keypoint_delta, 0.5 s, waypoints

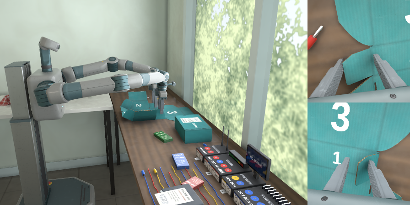R 44 603 1745, -4 98 20, 17 21 -96, 44. L 4 635 1964, 2 99 -14, 18 -14 -97, 70. Base. Camera 655, 0 30 95, 100 1 0

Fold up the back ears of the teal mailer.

R509520495494521431494487437 L500501498499500502499499502 B500500500
